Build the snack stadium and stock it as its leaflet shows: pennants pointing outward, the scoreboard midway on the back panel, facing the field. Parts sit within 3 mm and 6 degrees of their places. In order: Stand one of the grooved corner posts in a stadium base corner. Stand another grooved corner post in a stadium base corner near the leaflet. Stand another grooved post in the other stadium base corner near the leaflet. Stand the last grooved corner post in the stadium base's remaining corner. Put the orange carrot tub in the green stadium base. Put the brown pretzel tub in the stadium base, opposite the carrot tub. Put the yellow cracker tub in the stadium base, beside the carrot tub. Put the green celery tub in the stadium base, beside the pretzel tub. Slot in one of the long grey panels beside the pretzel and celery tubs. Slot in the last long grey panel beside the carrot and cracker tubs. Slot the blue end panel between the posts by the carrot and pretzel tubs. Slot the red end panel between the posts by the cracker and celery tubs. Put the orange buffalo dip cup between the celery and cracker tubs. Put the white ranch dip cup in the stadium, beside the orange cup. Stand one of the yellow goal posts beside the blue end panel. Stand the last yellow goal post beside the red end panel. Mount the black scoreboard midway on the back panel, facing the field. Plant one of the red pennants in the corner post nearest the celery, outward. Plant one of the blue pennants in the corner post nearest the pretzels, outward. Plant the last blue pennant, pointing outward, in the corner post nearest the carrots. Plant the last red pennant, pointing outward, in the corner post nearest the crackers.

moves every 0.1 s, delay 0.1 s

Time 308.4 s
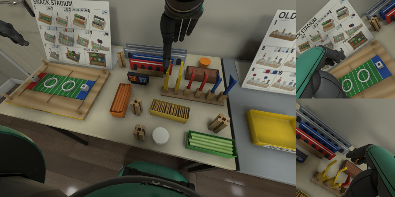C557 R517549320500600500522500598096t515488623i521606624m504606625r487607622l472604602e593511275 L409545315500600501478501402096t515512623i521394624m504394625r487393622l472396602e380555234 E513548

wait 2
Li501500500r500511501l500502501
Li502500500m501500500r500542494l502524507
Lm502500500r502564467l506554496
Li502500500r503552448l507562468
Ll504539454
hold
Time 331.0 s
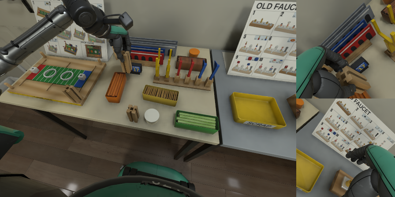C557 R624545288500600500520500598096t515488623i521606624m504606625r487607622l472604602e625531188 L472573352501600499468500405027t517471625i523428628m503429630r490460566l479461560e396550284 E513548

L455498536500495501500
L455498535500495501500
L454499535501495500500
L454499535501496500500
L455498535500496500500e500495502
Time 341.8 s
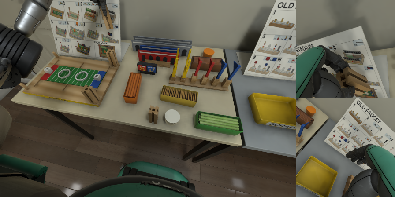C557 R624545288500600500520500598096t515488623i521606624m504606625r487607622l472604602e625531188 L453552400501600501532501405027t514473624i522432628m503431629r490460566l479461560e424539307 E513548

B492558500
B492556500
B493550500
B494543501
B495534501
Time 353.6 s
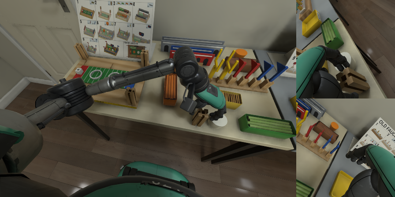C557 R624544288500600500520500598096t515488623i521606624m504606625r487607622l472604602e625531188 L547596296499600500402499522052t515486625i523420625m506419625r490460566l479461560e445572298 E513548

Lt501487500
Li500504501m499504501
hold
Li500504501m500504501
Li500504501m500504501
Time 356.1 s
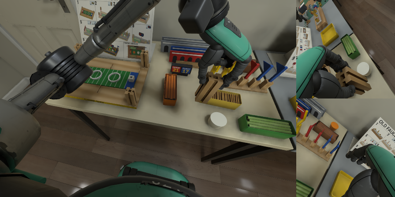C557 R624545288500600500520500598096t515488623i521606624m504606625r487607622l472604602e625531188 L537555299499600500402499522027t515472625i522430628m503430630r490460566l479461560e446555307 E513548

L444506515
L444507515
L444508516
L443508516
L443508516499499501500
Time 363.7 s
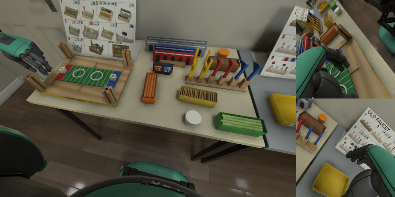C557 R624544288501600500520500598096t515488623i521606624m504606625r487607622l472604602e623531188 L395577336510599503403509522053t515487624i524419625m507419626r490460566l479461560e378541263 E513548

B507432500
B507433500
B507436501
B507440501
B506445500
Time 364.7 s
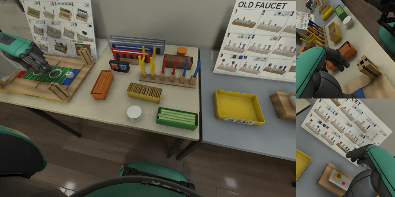C557 R623545288500600500520500598096t515488623i521606624m504606625r487607622l472604602e625531188 L395577336509600504403508522053t515487624i524419625m507419626r490460566l479461560e380541263 E513548

hold
hold
hold
hold
L513502501500499501500t500502500i500498500m500498500
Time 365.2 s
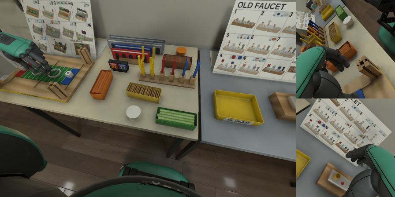C557 R624544288500600500520500598096t515488623i521606624m504606625r487607622l472604602e626531188 L395577336509599504403508522053t515487624i524419625m507419626r490460566l479461560e381541263 E513548

L525506503t500507500i500493500m500493500
L538509504499498502500t500510500i500490500m500489500
L547511506499497503500t500509500
L554512506499497503500
L555512507500497502500
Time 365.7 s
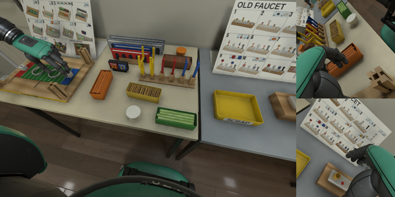C557 R624544288500600500520500598096t515488623i521606624m504606625r487607622l472604602e626531188 L414582338505600502402504519073t515497625i524409625m507409626r490460566l479461560e382545264 E513548

L555512507500497502500
L555513507500497502500
L554513507500497502500
L550514506500498502500
L535517504500498502500
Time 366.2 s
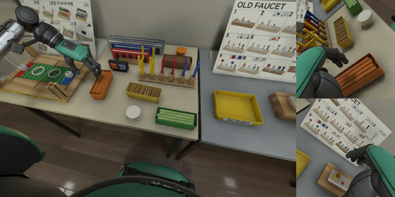C557 R624544288500600500520500598096t515488623i521606624m504606625r487607622l472604602e626531188 L441589341500600501401500514075t515498625i524409625m507408626r490460566l479461560e389557272 E513548

L518520502
L506514500
hold
L500500500
hold
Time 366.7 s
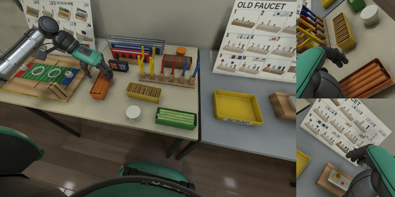C557 R624544288500600500520500598096t515488623i521606624m504606625r487607622l472604602e626531188 L446594342499600501401499513075t515498625i524409625m507408626r490460566l479461560e391560273 E513548

hold
hold
L497504501499500500500
L496509502
L497515502499500499500
L498519501
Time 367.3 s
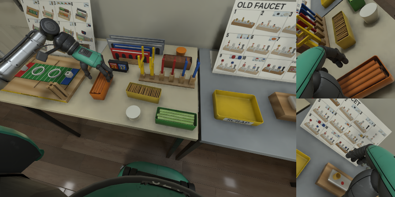C557 R624544288500600500520500598096t515488623i521606624m504606625r487607622l472604602e625531188 L445598343500600500401500513075t515498625i524409625m507408626r490460566l479461560e392561273 E513548

L499521500
L500519499
L500512499
hold
hold
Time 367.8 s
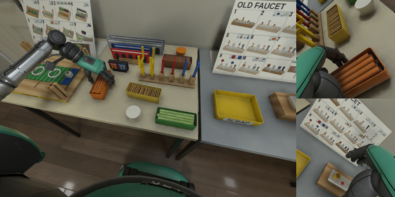C557 R624544288500600500520500598096t515488623i521606624m504606625r487607622l472604602e625531188 L445605343500600500401500513075t515498625i524409625m507408626r490460566l479461560e393563272 E513548

hold
Lt500496500i500505500m500505500
hold
Lt500496500i500505500m500505500
Lt500496500i500505500m500505500
Lt500496500i500505500m500505500
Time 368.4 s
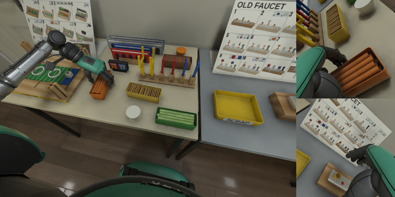C557 R624544288500600500520500598096t515488623i521606624m504606625r487607622l472604602e625531188 L444605343500600500401500513066t515494625i524414625m507413626r490460566l479461560e393563272 E513548

Lt500496500i500505500m500505500
Lt500496500i500505500m500505500
Lt500496500i500505500m500505500
Lt500496500i500501500m500505500
Lt500496500i500499500m500506500
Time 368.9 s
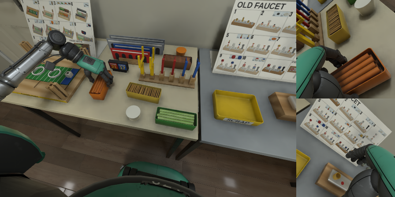C557 R624544288500600500520500598096t515488623i521606624m504606625r487607622l472604602e625531188 L444605343500600500401500513052t515489625i524421625m506422626r490460566l479461560e393563272 E513548

Lt500497500i500502500m500502499
Lt501489499i499507499m500506498r500500498l500499498
Lt501481497i499511499m499509497r500500497l501500497
Lt501478496i499510498m499511497
L500493500t501477496i499512498m499512497r500500497l501500497
L500481500r500500497e496491502
L500468501l500500497
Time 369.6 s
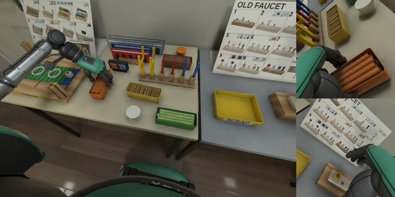C557 R624544288500600500520500598096t515488623i521606624m504606625r487607622l472604602e626531188 L444602342500600500401500513049t515486624i523423625m506423625r490460561l479461556e392562272 E513548

L501461501m500512497r500500497l500500498
L500458500
L500457500500499500500r500499497l500499498
L494459500500496500500
L486462500500490500500
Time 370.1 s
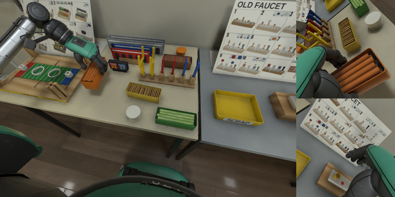C557 R624544288500600500520500598096t515488623i521606624m504606625r487607622l472604602e625531188 L444582342500600500401500511049t515487624i523423625m506423625r491459558l479460552e391556274 E513548

L477469499500485500500r499499499l500499499
L472480499500482500500
L470489499500481500500
L472494499500482500500r500499499l500499499e482473473
L474495498500482501500e489489478
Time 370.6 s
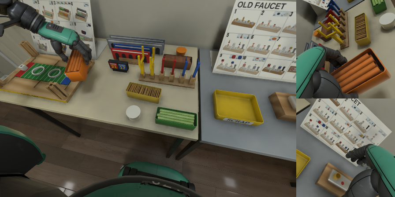C557 R624544288500600500520500598096t515488623i521606624m504606625r487607622l472604602e626531188 L431572342500600500402500481049t515487624i523423625m506423625r490458557l478459551e382544264 E513548

L473496498500482501500
L470496498500481501500
L469496499500480500500
L468496499499479500500
L469496498499479501500
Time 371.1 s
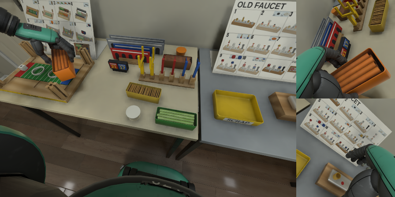C557 R624544288500600500520500598096t515488623i521606624m504606625r487607622l472604602e626531188 L416571341501600500414501449049t515487624i523423625m506423625r490458556l478458551e381553255 E513548

L470495498500480501500
L470495498500480501500
L470495499500480501500
L470496499500480501500
L470496499500480501500
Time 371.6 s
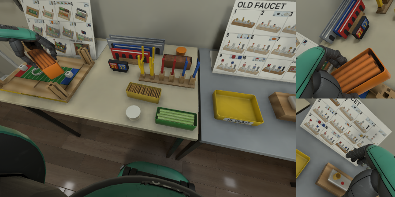C557 R624544288500600500520500598096t515488623i521606624m504606625r487607622l472604602e626531188 L400569341500600500438500422049t515487624i523423625m506423625r490458556l478458551e383560250 E513548

L470496498500480501500
L470496499500480501500
L470500499500480501500
L472507498500481501500
L476521498500484501500
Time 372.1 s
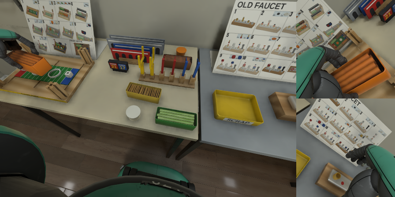C557 R624544288500600500520500598096t515488623i521606624m504606625r487607622l472604602e626531188 L386569340500600500466500406049t515487624i523423625m506423625r490458556l478458551e384562247 E513548

L482534499500488501500e506513486
L491543499e507515485
L498543499500498500500e508515487
L501538499
L501527499
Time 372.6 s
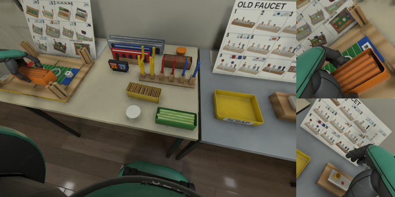C557 R624544288500600500520500598096t515488623i521606624m504606625r487607622l472604602e626531188 L380589340500600500479500402049t515487624i523423625m506423625r490458556l478458551e388571240 E513548

L500515499
hold
hold
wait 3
L501498500t500477496r500499500
hold
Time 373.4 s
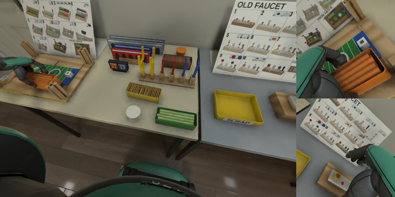C557 R624544288500600500520500598096t515488623i521606624m504606625r487607622l472604602e626531188 L380593340500600500479500402049t515487624i523423625m506423625r490458556l478458551e389572239 E513548

hold
L501504501500500499500
L501509501
L501510501500500499500
L500508500501500499500
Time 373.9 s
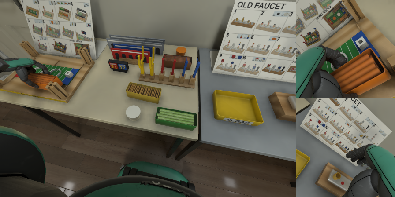C557 R624544288500600500520500598096t515488623i521606624m504606625r487607622l472604602e626531188 L381596340501600500479500402049t514487624i523423625m506423625r490457556l478458551e389572239 E513548

L500507500
L501507499
L501507499
L500506499
L499503500
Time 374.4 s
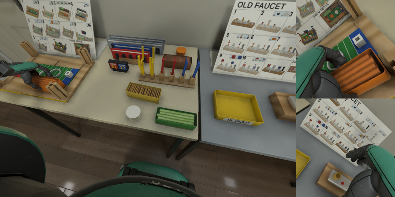C557 R624544288500600500520500598096t515488623i521606624m504606625r487607622l472604602e626531188 L381600340502600501479501402049t514487624i523423625m506423625r490457556l478458551e390574238 E513548

hold
L500499500
hold
L501500500t501483498i500509499m500509498
Lt500494500i500503500m500503500
L500500500t500501500i500499500m500499500
Lt500501500i500498500m500499500
L500499499t500501500i500498500m500498500
Lt500502500i500498500m500498500
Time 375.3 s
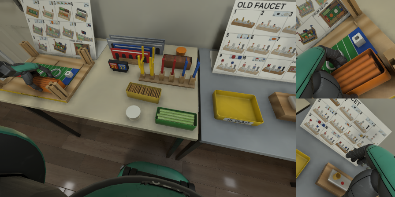C557 R624544288500600500520500598096t515488623i521606624m504606625r487607622l472604602e625531188 L381601340502600501479501402053t514489624i524421625m506421625r490457556l478458551e390575238 E513548

L500496500t500505500i500494500m500493500r500501501l500501501
L500486500t501509500i500489500m500489500r500502504
L501474501i500490500m500490500l501502505
L504464503r500501507l501501504
L510460506
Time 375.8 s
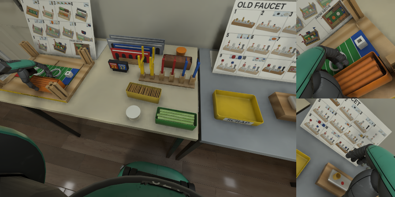C557 R624544288500600500520500598096t515488623i521606624m504606625r487607622l472604602e626531188 L381594340502600501479501402072t515497625i524410625m506410626r490459560l478460554e389572240 E513548

L525469513i500499500r500501504l501502503
L541483520r500500502l501501503
L550493525r500500502e493484519
L553495526l500500501
L554496526l500500501
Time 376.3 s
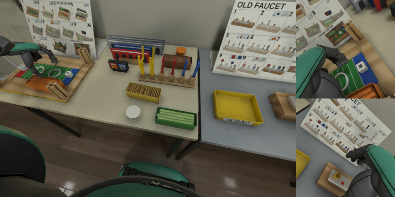C557 R624544288500600500520500598096t515488623i521606624m504606625r487607622l472604602e626531188 L396583348501600500479500402075t515498624i524409625m506409626r490460565l479461558e386566246 E513548

L553497526
L552497525
L549497524l500499501
L548497523e514500535
L550497524e526520539
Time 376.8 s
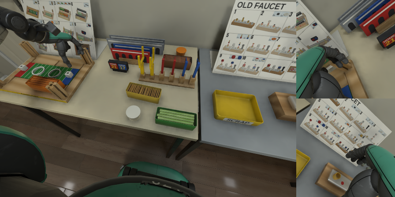C557 R624544288500600500520500598096t515488623i521606624m504606625r487607622l472604602e625531188 L424581361500600499480500402075t515498624i524409625m506409626r490460566l479461559e385554265 E513548

L554497526
L553496526
L554495526501501500500
L554496525
L554496524
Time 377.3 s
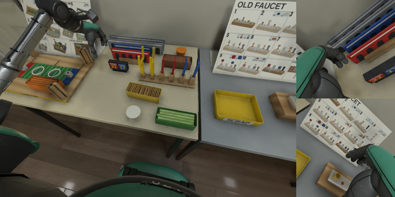C557 R624544288500600500520500598096t515488623i521606624m504606625r487607622l472604602e626531188 L448579373501600500479500402075t515498624i524409625m506409626r490460566l479461560e400563282 E513548

L553497524
L554497521
L555497518
L556497513
L557497508
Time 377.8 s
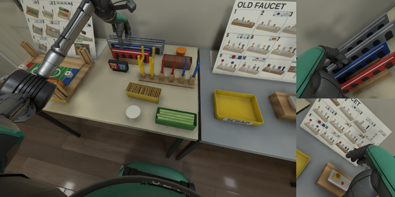C557 R624544288500600500520500598096t515488623i521606624m504606625r487607622l472604602e626531188 L478577385501600500479500402075t515498624i524409625m506409626r490460566l479461560e427562300 E513548

L558497503
L558497499
L557496495
L557496491
L557497487
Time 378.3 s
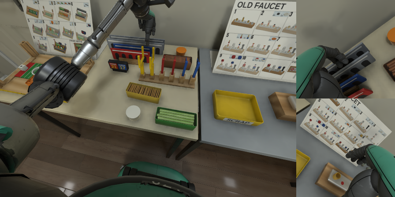C557 R624544288500600500520500598096t515488623i521606624m504606625r487607622l472604602e625531188 L505576386501600500479500402075t515498624i524409625m506409626r490460566l479461560e444560305 E513548

L556497486e536490502
L554502486
L550510487
L537525490
L521537494
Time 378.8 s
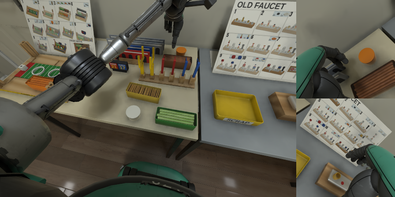C557 R624544288500600500520500598096t515488623i521606624m504606625r487607622l472604602e625531188 L535578379501600500479500402075t515498624i524409625m506409626r490460566l479461560e466556304 E513548

L507540497
L501534499
L499522500
hold
hold
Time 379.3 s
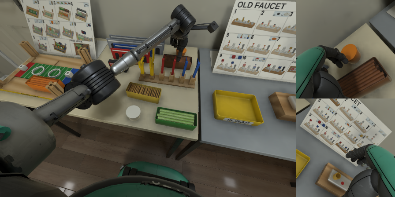C557 R624544288500600500520500598096t515488623i521606624m504606625r487607622l472604602e626531188 L538594379501600500479500402075t515498624i524409625m506409626r490460566l479461560e467562302 E513548

hold
L498504501
L496509503501500500500
L496515503
L498518501
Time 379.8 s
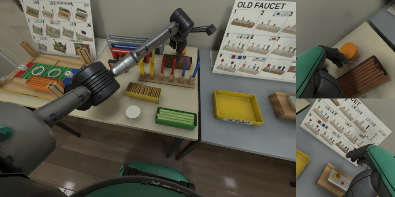C557 R624544288500600500520500598096t515488623i521606624m504606625r487607622l472604602e625531188 L537596379501600501479501402075t515498624i524409625m506409626r490460566l479461560e466563301 E513548

L499520500
L500519500
L500512500
hold
L500500500
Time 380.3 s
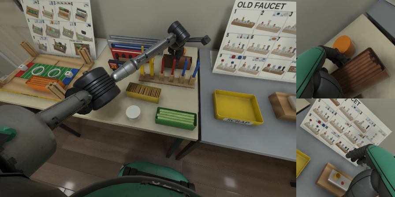C557 R624544288500600500520500598096t515488623i521606624m504606625r487607622l472604602e625531188 L537605380501600501479501402075t515498624i524409625m506409626r490460566l479461560e466565300 E513548

hold
Lt500498500i500503500m500503500
Lt500495500i500505500m500505500
Li500505500
Lt500496500i500505500m500505500
